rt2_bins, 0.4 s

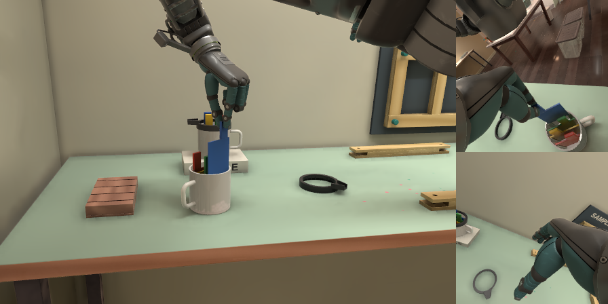R 517 83 355, 3 11 -99, 99 -17 2, 96, tips 15 -12 123, 21 106 124, 4 106 125, -13 107 122. L 446 403 185, -3 -2 -100, 74 67 -3, 0, tips 15 -36 124, 17 -52 126, 6 -45 63, -10 -43 57. Base. Camera -277 531 338, 94 -17 -28, -18 -98 1

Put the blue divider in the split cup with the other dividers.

0 128 128 128 128 128 128 0 128 128 128 128 128 128 128 128 128 128 128 128 128 128 88 128 128 128 254 128 128 128 128 128 128 128 128 128 128 128 128 128 128 128
